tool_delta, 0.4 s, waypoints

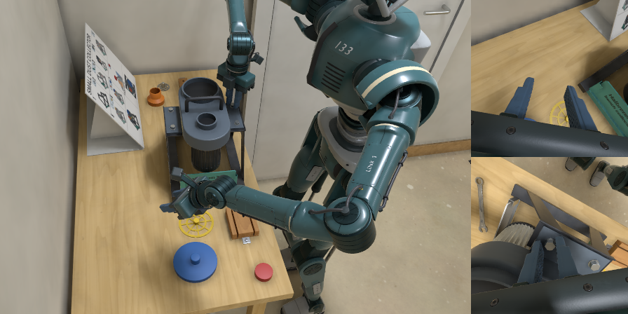R 48 860 1077, -4 100 -1, 79 2 -61, 19. L -109 897 700, -61 69 39, 53 0 85, 45. Base. Camera 1084, 5 72 70, 100 -6 0

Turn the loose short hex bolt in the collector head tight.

R500500500501500476489 L499500501 B500500500
